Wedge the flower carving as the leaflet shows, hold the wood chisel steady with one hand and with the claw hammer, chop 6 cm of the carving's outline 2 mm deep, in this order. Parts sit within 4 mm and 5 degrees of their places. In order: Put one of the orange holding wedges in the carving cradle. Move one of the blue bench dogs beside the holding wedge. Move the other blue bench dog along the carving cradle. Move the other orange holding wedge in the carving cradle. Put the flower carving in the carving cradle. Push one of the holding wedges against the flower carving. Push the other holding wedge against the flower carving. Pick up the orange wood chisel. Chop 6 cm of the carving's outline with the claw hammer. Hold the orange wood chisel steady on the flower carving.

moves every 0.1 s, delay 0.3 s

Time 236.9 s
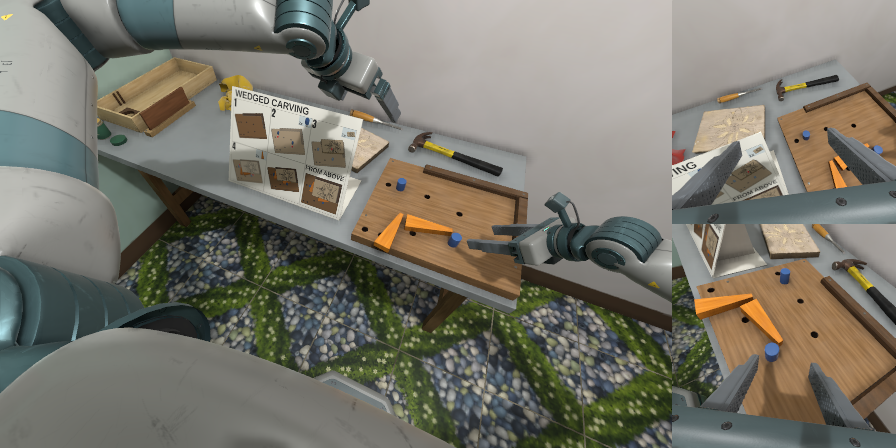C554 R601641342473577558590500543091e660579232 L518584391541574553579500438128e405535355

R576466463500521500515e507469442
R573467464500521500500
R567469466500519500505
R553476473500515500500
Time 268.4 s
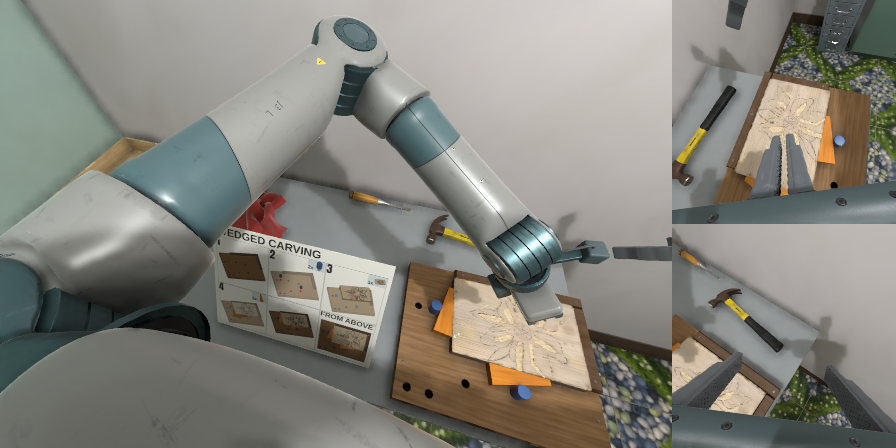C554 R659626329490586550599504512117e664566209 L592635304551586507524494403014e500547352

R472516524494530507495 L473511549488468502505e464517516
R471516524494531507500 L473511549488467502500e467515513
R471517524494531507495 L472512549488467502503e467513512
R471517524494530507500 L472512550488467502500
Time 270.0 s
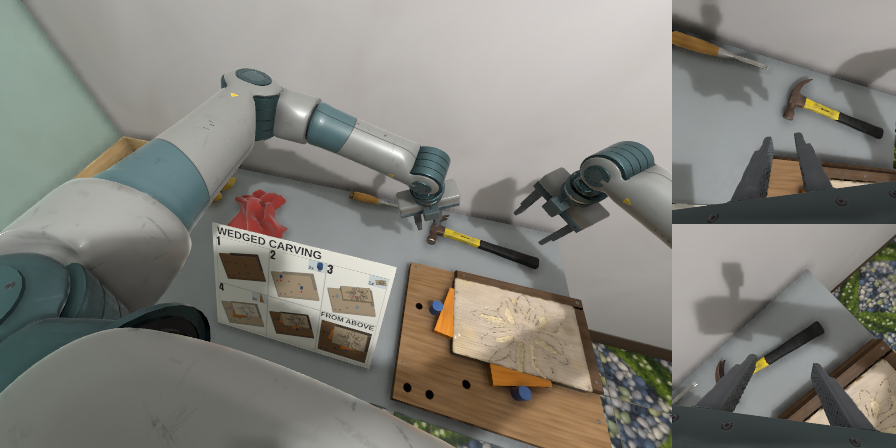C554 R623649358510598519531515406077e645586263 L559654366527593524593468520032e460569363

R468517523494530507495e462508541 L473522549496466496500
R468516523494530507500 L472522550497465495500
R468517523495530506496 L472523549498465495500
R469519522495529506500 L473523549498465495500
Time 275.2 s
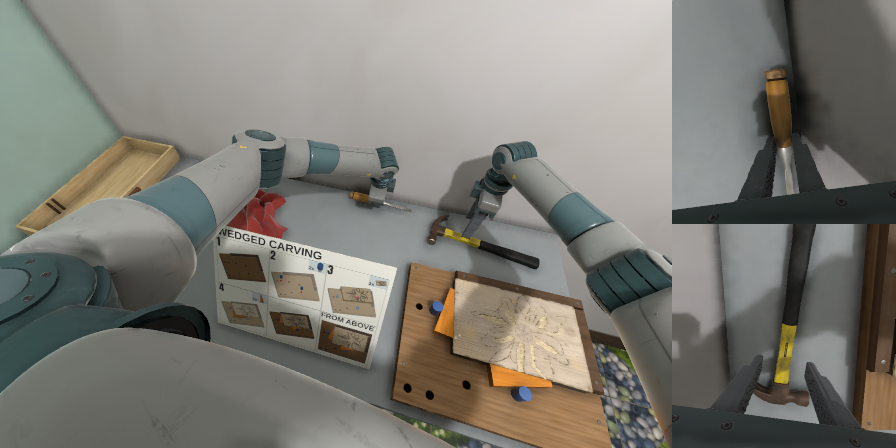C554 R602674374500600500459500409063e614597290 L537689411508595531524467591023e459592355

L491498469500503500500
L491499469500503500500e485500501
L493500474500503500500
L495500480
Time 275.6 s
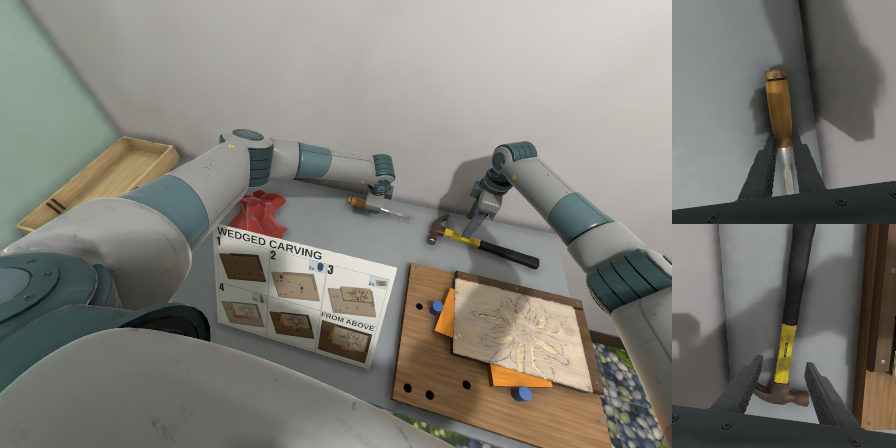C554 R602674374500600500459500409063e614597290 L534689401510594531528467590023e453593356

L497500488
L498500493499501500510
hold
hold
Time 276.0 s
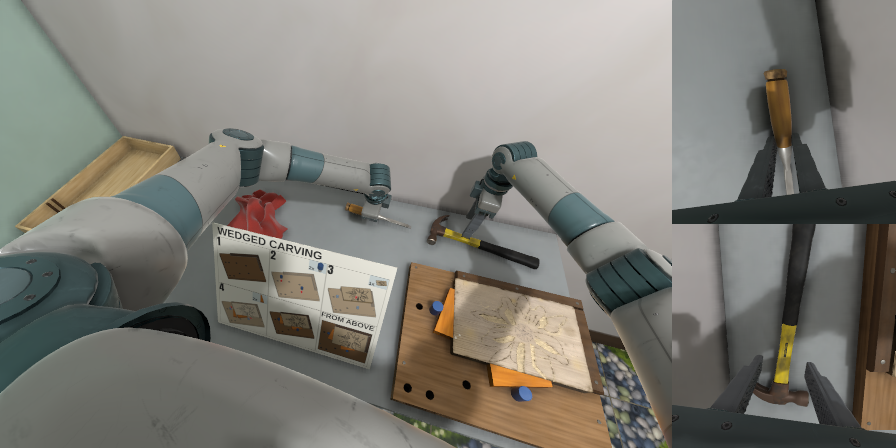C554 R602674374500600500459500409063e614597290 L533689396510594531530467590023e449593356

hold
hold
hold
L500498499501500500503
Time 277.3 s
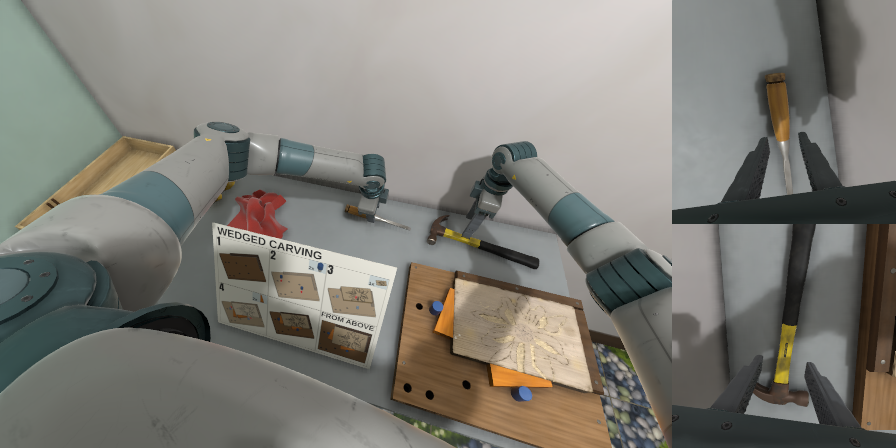C554 R602674374500600500459500409063e614597290 L530682394518596523530473591047e440589357

L491489506479504480503
L491488506480504481500
L492488506482504482500
L493490504486503485500
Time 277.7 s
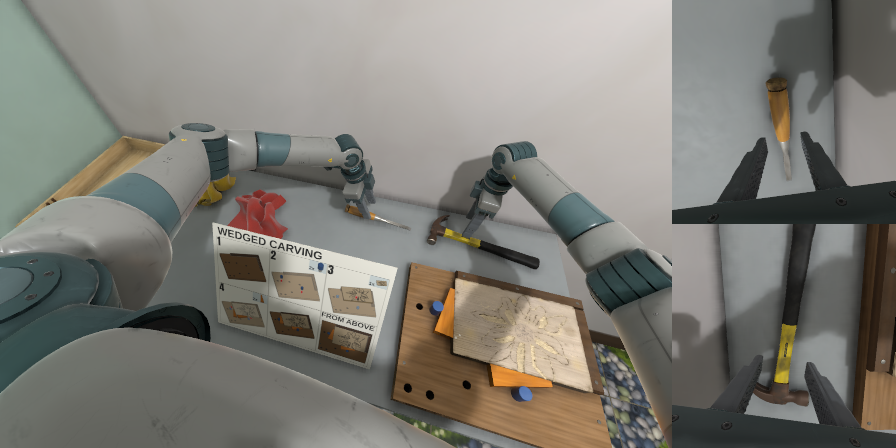C554 R602674374500600500459500409063e615597290 L527679396537593501530487595053e431590355

L496492502490502489500
L498495500
hold
hold
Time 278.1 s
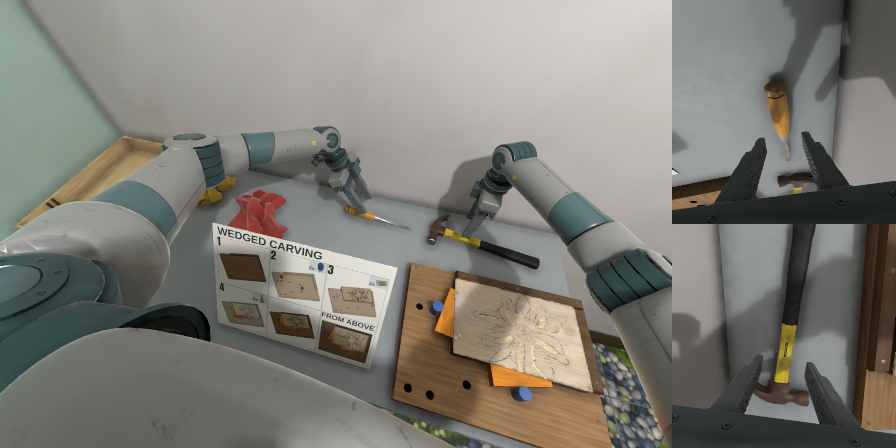C554 R602674374500600500459500409063e615597290 L525676397553583483532499595053e429594353

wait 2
R500503499 L501504498
R500509498 L502510498
R499520498 L505519497
R499530498 L506525497
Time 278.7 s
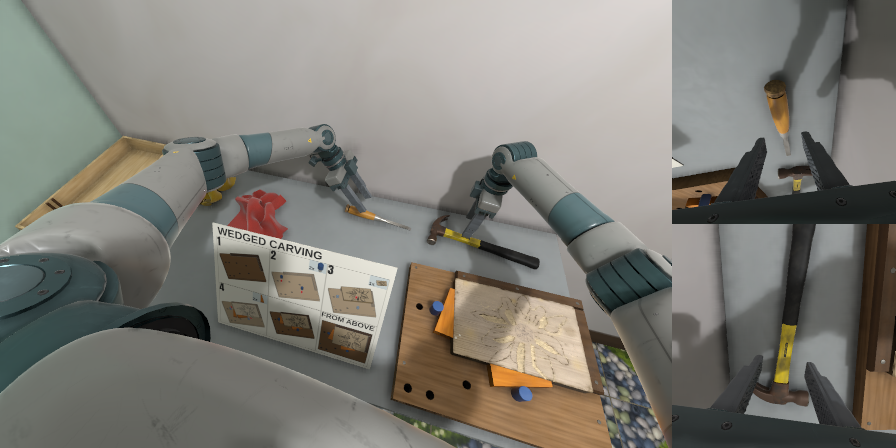C554 R602674374500600500459500409063e615597290 L525676398554582482532500595053e429595353

R499536497 L506525497
R499536497 L504522498
R500530497 L501518498
R499522498 L501515498
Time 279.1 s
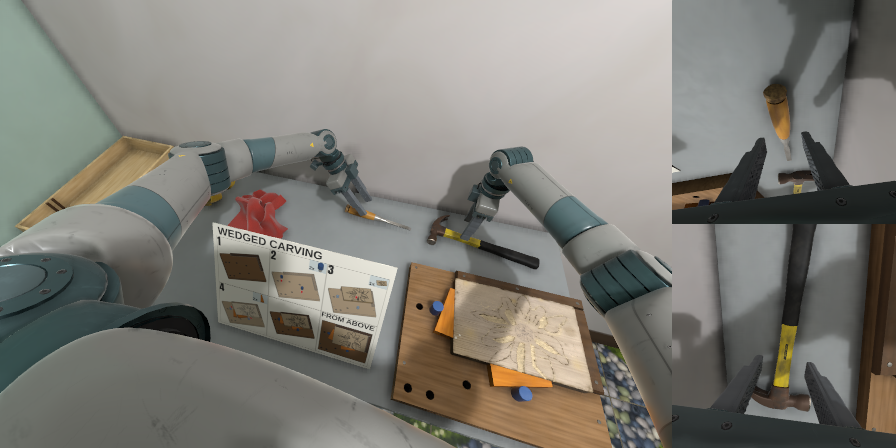C554 R602682374500600500459500409063e611600290 L526683397554582481533500595053e433599352

R499515499 L500511498
R500509499 L500507499
R500504499
hold
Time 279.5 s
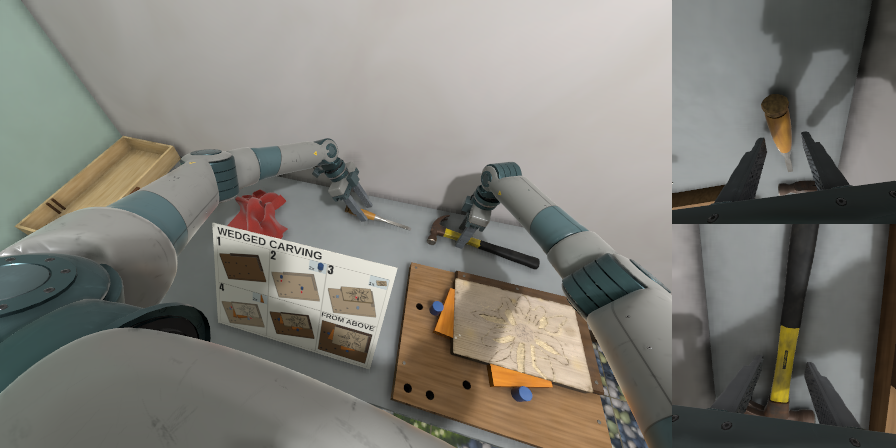C554 R602690374500600500459500409063e608603291 L527688397554582481532500595053e436602351

hold
R500499498500500500460 L500499499500500500460
R500499498500500500460 L500499499500500500460
R500499498500500500460 L500499499500500500460
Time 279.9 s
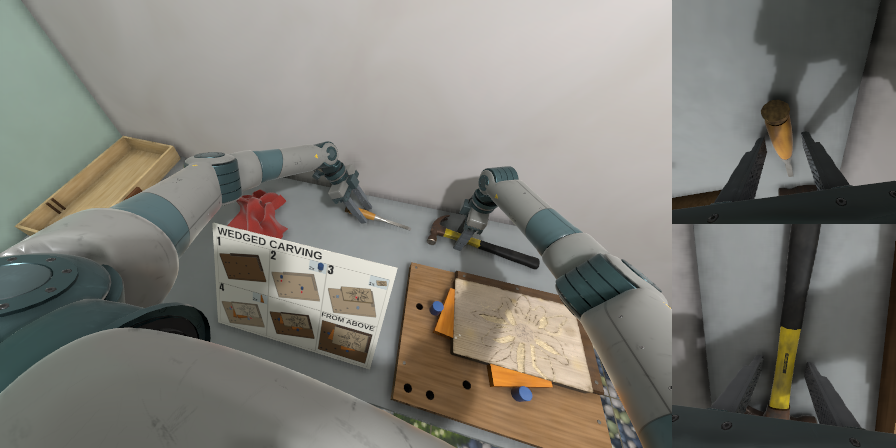C554 R602692374500600500459500409063e607603291 L527690397554582482532500595053e436602351

R499499499500500500490 L500499499500499500473
R499499498500500500490
R499499498500500500490
hold
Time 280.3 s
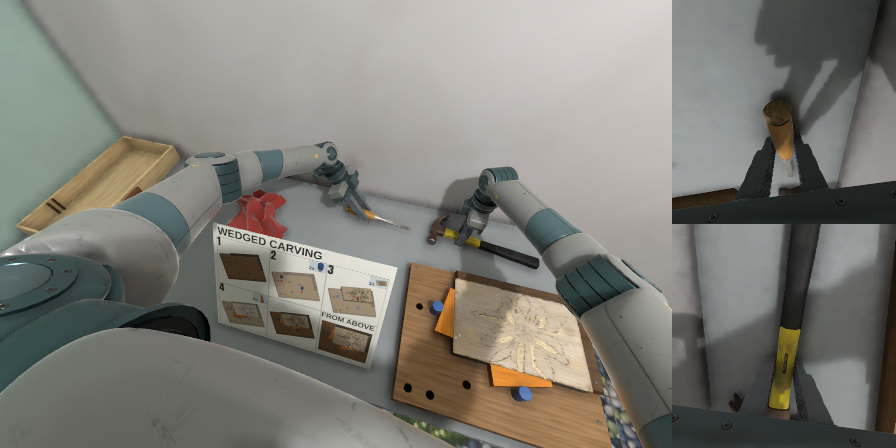C554 R602692374500600500459500409027e607603291 L527690397554582481532500595027e437602351

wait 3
R500494499 L500492499
R500488499 L500484499
R500477499 L497470500
R500465499 L495457499501501500500
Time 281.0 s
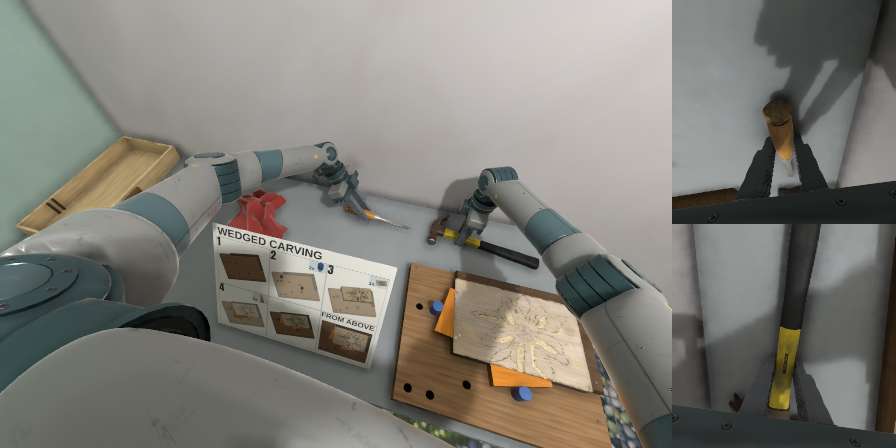C554 R601692374500600500459500409027e607603291 L527690397554582482532500595027e436602351

R500456499 L497448495503503500500
R500451498 L503444487506505499500
R501450498502499501500 L513443478510508499500
R504451496504498501500 L521443471513511499500
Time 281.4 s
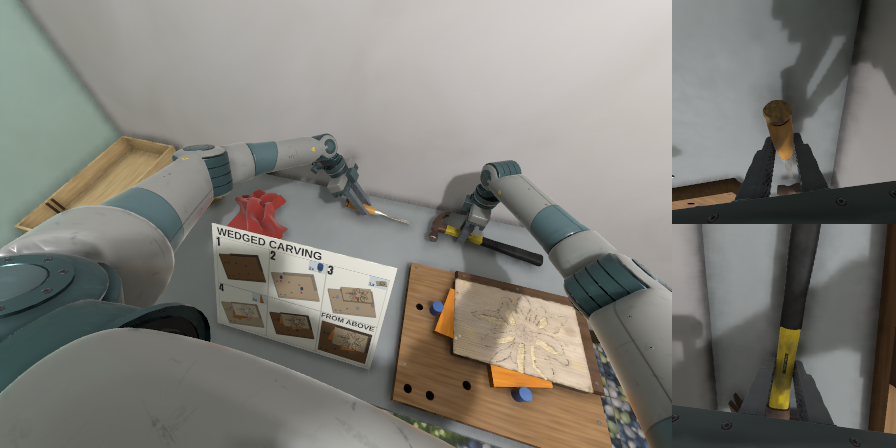C554 R601682374501600500459500409027e611601290 L526677397554583483533498594027e430596352

R506453493509497501500 L527443466515513499500
R509455491513495501500 L530443463517514499500
R513456488518492502500 L530443462517514498500e501471510
R515457485521490502500 L531443462517514498500
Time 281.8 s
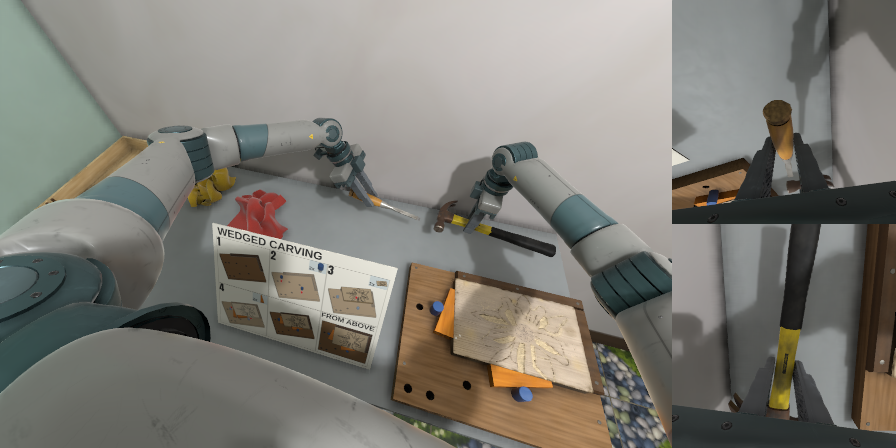C554 R602670373501600503461503408027e619596287 L531662390553584488541487590027e424587355

R517458484524489502500 L530444462517513498500
R517458482525488502500 L530444462517513499500
R517457482526488502500 L530446463517514499500
R517456482527488502500 L529449465518514499500
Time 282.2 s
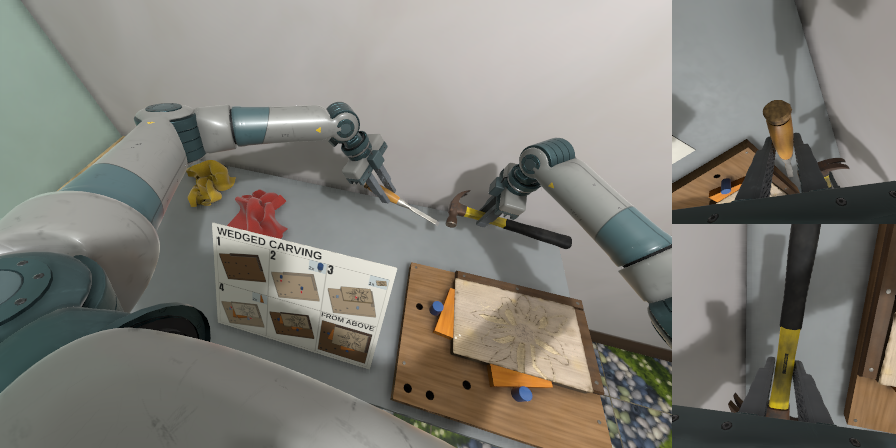C554 R607655369497596528471526408027e634596272 L542642378552585498555468577027e423578358

R517456482527488501500 L528455467519515500500
R516455482527488501500 L526462470520516500500
R516454481527488501500 L524471472521517502500e531481507
R515454480527488502500 L522480475522517502500e530482506
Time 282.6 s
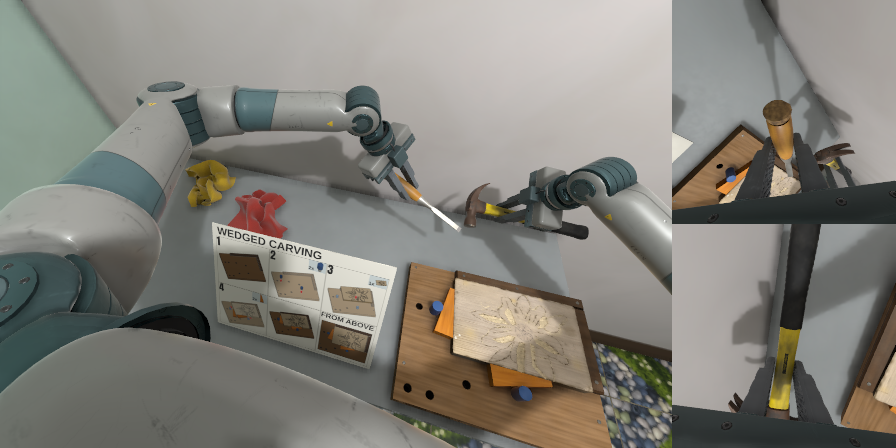C554 R613642365490584553482551416027e647597251 L551626367553585507566454560027e429570361

R516454480527488502500 L520488478524518503500e531484505
R515454479527488501500 L519495481525519504500e532491503
R515454479527488501500 L518500482526519505500e534492502
R514454479527488501500 L518503483526519506500e535495501
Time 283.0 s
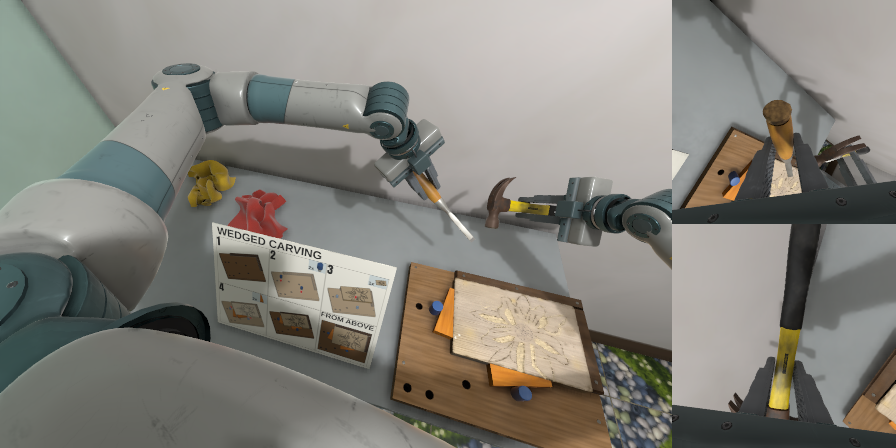C554 R618629359479565573492573433027e655595230 L559620360552583518577445533027e438564364

R514455480525489501500 L519503482524518506500e537495500
R514458481524490501500 L519503481523517506500e540497498
R514459483523491501500e497506470 L521503480522516506500e543495497
R514460483522492502500e489525475 L523503478522515507500e548493495
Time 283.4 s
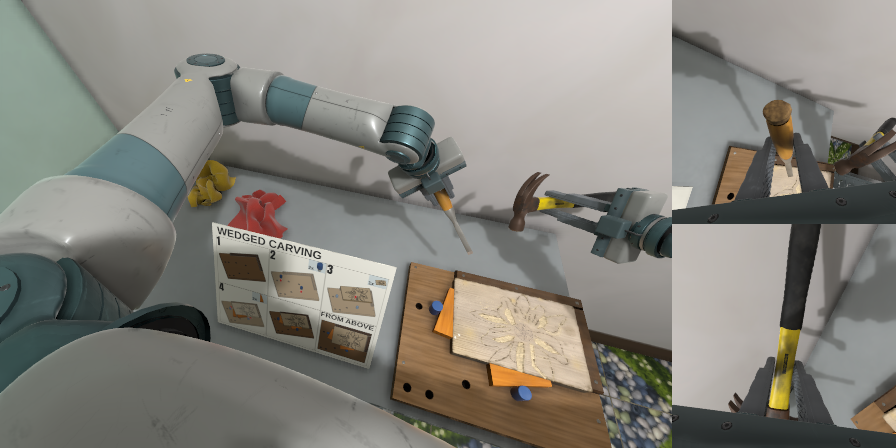C554 R622615353468542585499590455027e659589213 L565622355551580530584446501027e449562364

R514460482522492502500e481540480 L526503476522515508500e554492493
R513460480523491502500e476548486 L530503471523515509500e563491488
R512460480523491501500e474549493 L534503467524516511500e571490483
R509467482520492501500e477542499 L538504464525517511500e577488477
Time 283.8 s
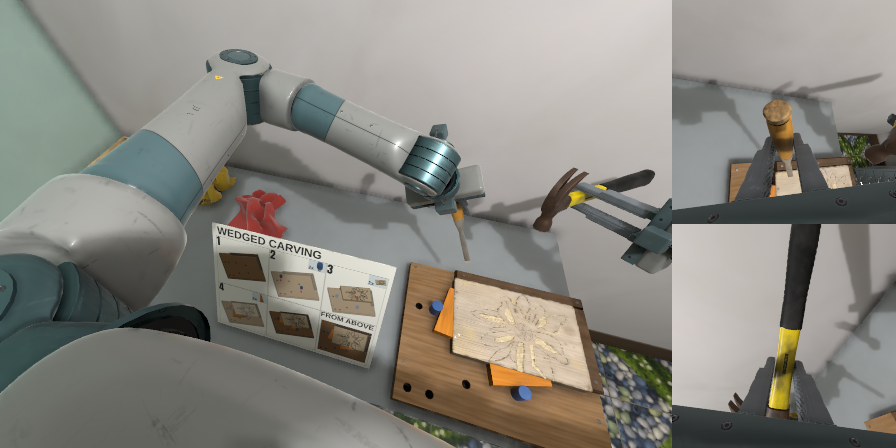C554 R626605348459523588500597475027e657593203 L572623350551577539586454477027e463560364

R506475487515495501500 L540504463526517512500
R502485492 L539503463525516512500
R499492496504498501500 L536502465524515511500
L528501472518512508500
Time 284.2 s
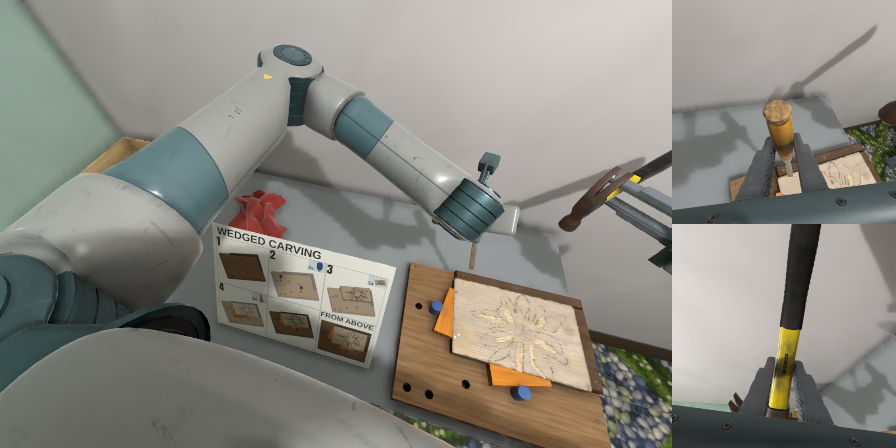C554 R631595343451504587501600496027e650605201 L584625340550571550584475452027e486557358

L519500480513509505500e537494477
R497497500500500501500 L510499489507505503500
R497497500
hold
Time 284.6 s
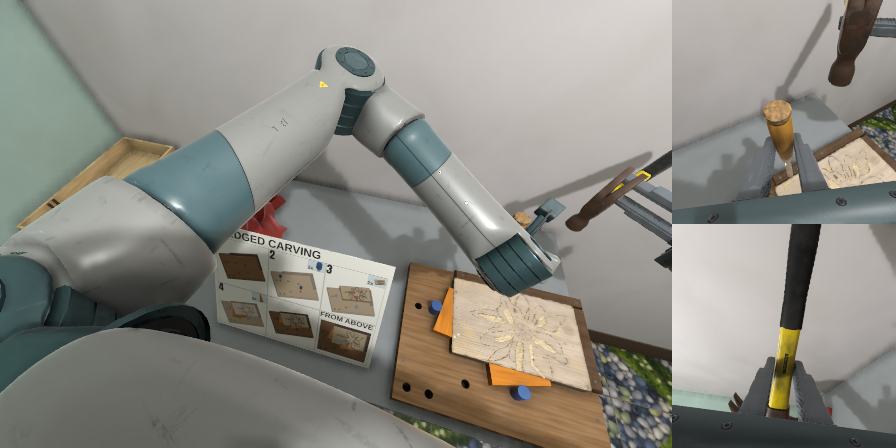C554 R631594342450500586501600500027e648608201 L595626330550564558577497437027e504554349

R498498499500500501500
hold
hold
R498497499 L498498499
hold
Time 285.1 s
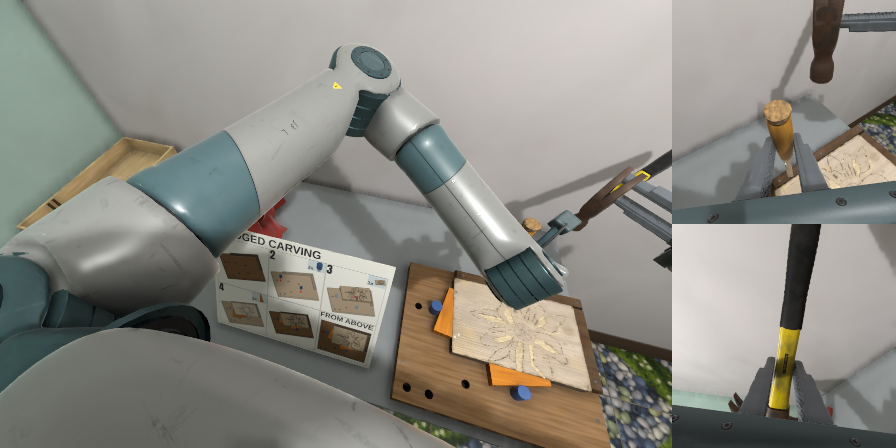C554 R631594342450500587500600500027e649608201 L596626329550564559577499436027e507553347

R496496499 L496498499
hold
hold
hold
hold
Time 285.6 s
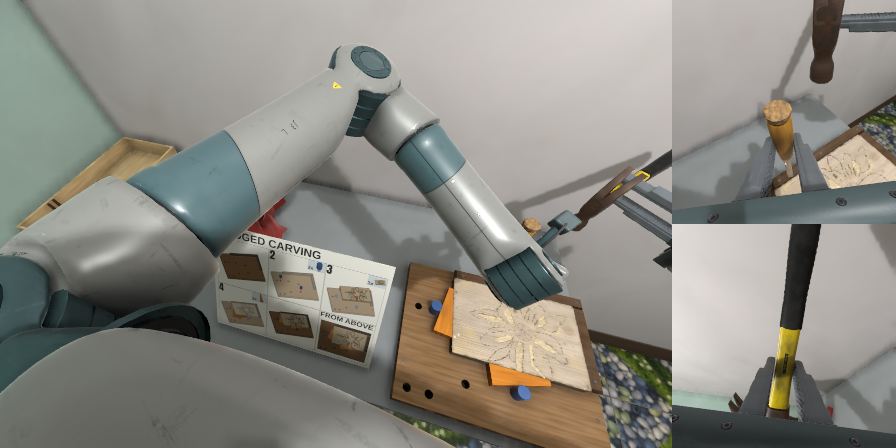C554 R630593342450500587500600500027e649608201 L595626329550564559577499436027e507553348

B499500499
B496500490
B489501474
L498498498501500500500 B482502457
B475503443
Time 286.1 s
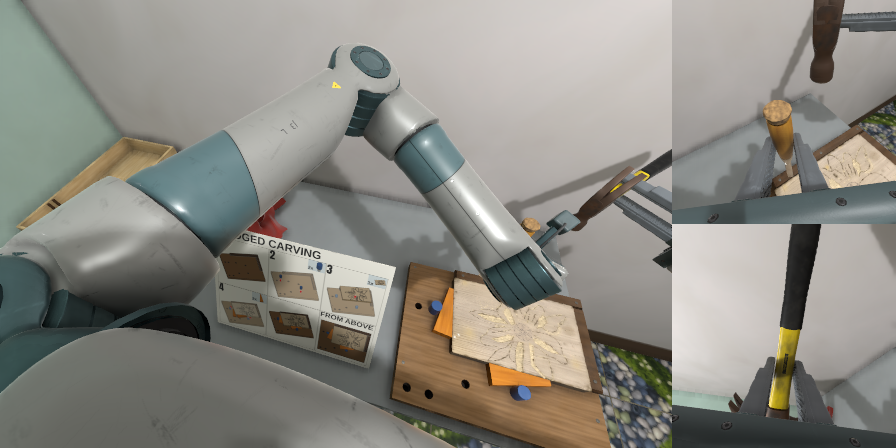C554 R630594342450500587500600500027e648608199 L595626329550564559577499436027e507553347

B472503434
B470503429
B470503430
B473503436
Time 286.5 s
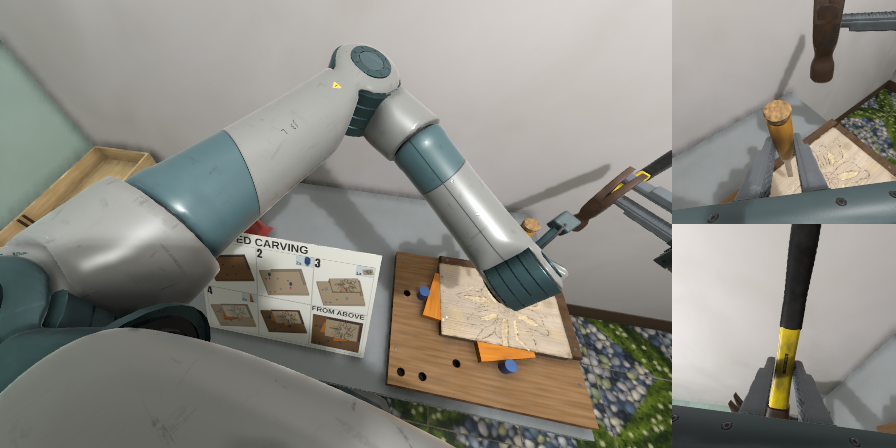C554 R630593341450500587500600500027e648607200 L595626329550563559576499436027e507553347

B478503447
B484502462
B491501479
hold
